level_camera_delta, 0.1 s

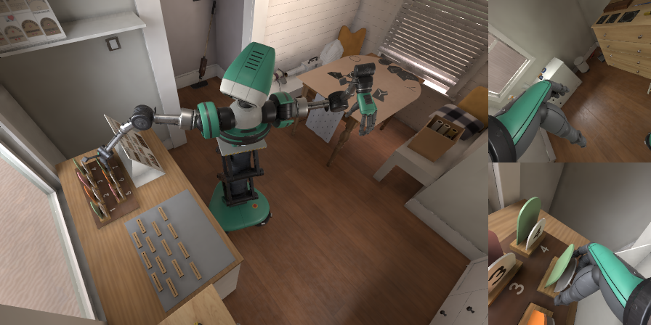R -776 1191 870, -10 99 -7, -59 0 80, 62, tips 14 -6 124, 15 99 125, 6 43 74, -10 40 66, -21 39 59. L 532 676 763, 0 100 0, -30 0 95, 96, tips 15 12 123, 21 -106 124, 4 -106 125, -13 -107 122, -28 -104 102. Base. Camera 1268, 5 79 61, 100 -6 0

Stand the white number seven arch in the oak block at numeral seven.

R500477500500500500499t500500500i500499500m500500500r500500500l501500500 L500500500 B500500500
